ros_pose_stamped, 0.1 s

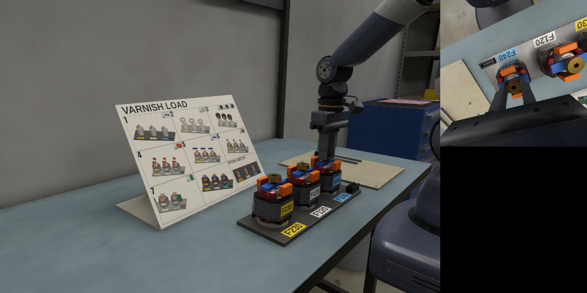R 364 -60 112, -1 1 -100, 8 100 1, 29. Base. Camera 8 691 331, 70 -67 -25, -70 -72 0
pose: {position: {x: 0.3640, y: -0.0600, z: 0.1116}, orientation: {x: -0.042, y: -0.999, z: -0.003, w: 0.003}}
gripper: {position: 0.0289}
base: {forward: 0.0000, left: 0.0000, turn_left: 0.000}

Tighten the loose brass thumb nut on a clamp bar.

pose: {position: {x: 0.3659, y: -0.0607, z: 0.1114}, orientation: {x: -0.274, y: -0.962, z: -0.003, w: 0.002}}
gripper: {position: 0.0199}
base: {forward: 0.0000, left: -0.0002, turn_left: 0.000}
